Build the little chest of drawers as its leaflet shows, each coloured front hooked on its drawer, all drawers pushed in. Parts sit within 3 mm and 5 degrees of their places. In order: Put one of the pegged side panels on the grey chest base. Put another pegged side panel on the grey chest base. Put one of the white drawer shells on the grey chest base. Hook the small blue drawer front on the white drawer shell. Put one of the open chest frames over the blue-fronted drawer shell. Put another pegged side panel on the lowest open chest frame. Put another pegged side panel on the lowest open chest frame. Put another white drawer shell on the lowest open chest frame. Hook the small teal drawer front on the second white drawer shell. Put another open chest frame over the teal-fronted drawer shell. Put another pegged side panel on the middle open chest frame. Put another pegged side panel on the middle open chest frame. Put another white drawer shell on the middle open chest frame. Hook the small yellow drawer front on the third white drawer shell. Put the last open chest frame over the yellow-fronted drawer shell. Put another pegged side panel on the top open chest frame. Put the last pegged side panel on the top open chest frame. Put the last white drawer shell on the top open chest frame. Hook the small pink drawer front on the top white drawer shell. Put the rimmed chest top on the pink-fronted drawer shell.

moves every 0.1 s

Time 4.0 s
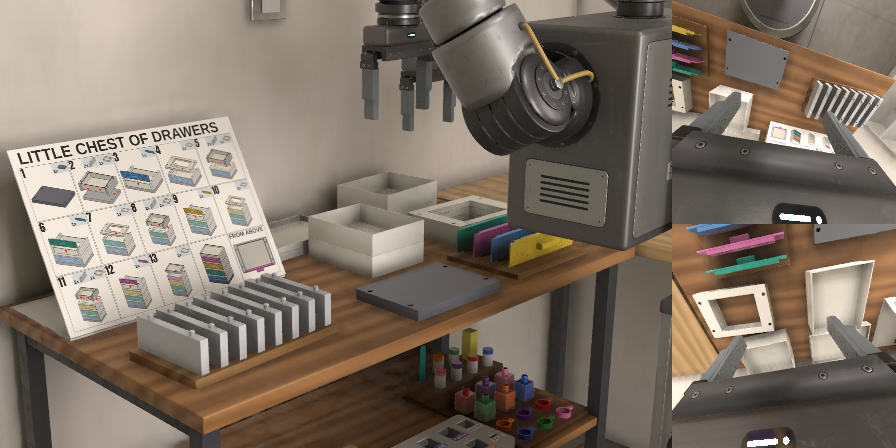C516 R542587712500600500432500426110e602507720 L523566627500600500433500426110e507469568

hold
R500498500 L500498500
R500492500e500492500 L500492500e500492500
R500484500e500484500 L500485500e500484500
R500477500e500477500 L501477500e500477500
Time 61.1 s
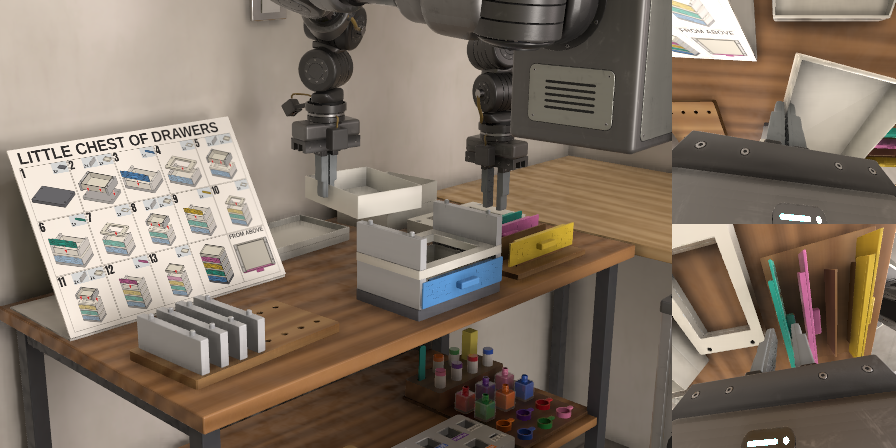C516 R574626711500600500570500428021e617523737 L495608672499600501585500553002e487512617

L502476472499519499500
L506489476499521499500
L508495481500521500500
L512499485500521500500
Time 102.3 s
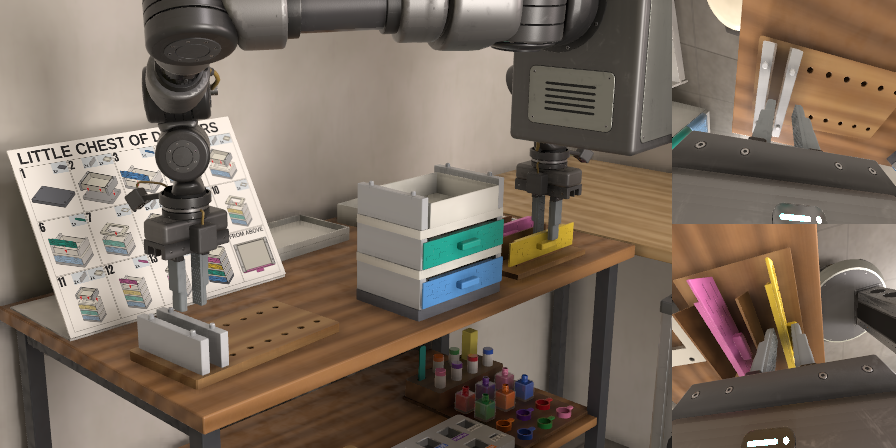C516 R594634690500600500570499429021e621535737 L449625579500600500568500574024e460521530

hold
hold
hold
hold
hold
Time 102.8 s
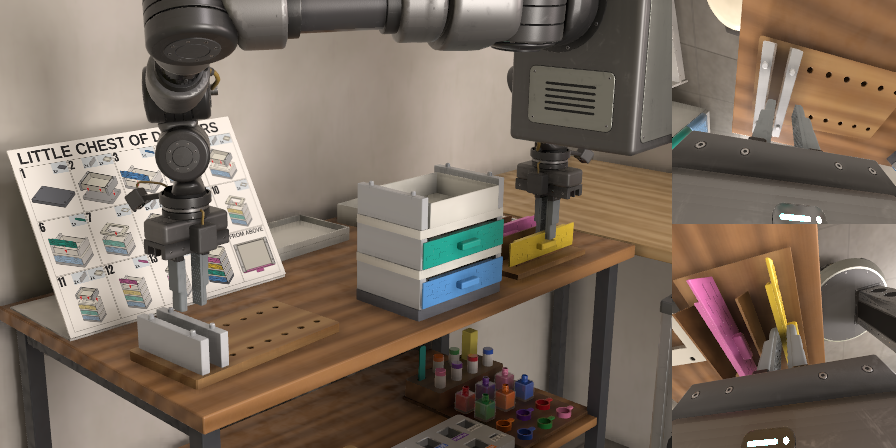C516 R594634690500600500570500429010e622535737 L449625579500600500568500574024e460521530

R500493500
R500481500
R499466500e494470501
R496454500
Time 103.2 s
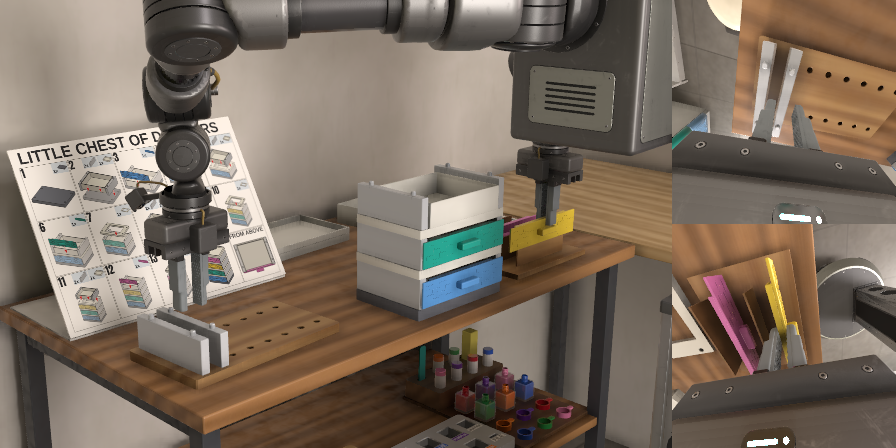C516 R594625691499600500570500429010e621529737 L449625579500600500568500574024e460521530

R490447501
R482445502
R477446502500501499500
R474447501
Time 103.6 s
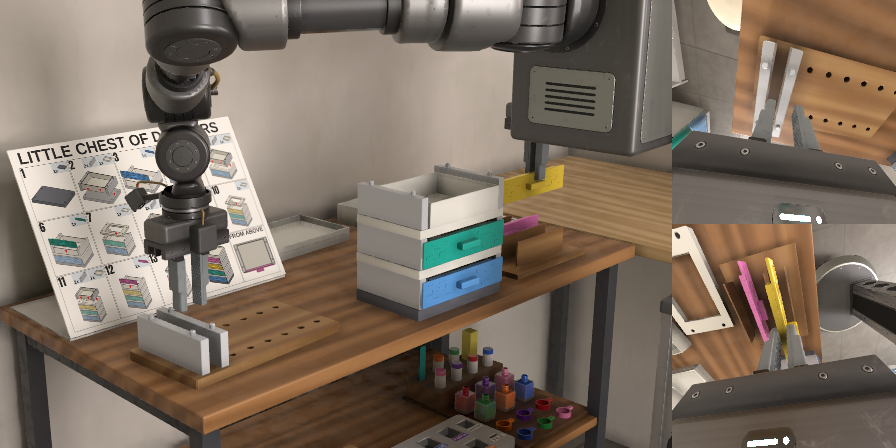C516 R587604691500600500570500428010e618511736 L449625579500600500568500574024e460521530

R472447500e487449488
R472448498
R467454493
R460467485
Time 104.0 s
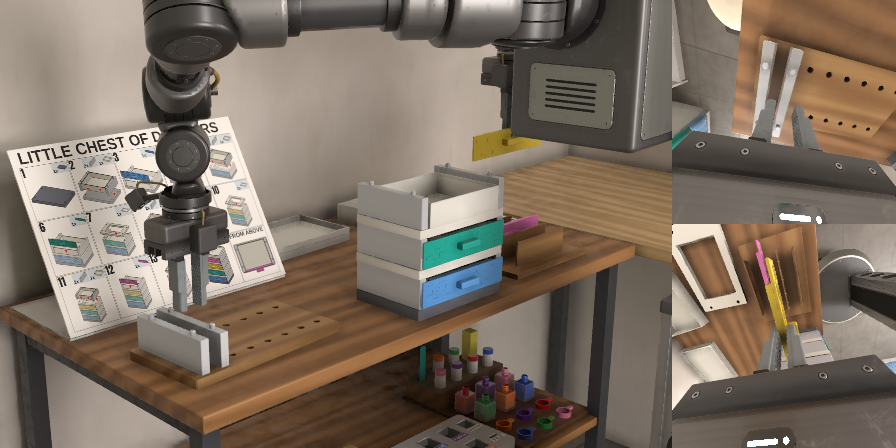C516 R575585689500600500569500428010e613492732 L449625579500600500568500574024e460520530

R457481475500501500500
R459492463
R467498452e446494468
R477500445500501500500e447496465
